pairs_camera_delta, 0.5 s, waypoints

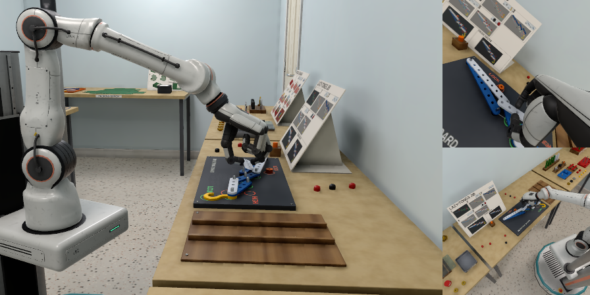R 76 53 1160, 4 97 23, 100 -5 6, 6, tips 25 48 154, 25 85 157, 9 64 89, -14 61 79, -31 60 72. Base. Camera 372, 1 -97 -24

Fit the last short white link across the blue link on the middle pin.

position x=+4 y=+2 z=-2 rotation rx=+0.9 ry=+0.3 rz=-1.6 grip=-6 thumb thumb_x=+0 thumb_y=+5 thumb_z=-1 index index_x=+1 index_y=-7 index_z=-3 middle middle_x=+0 middle_y=+0 middle_z=+0 ring ring_x=+0 ring_y=+1 ring_z=+0 little little_x=+1 little_y=+0 little_z=+0 | base forward=+0 left=+0 turn_left=+0.0
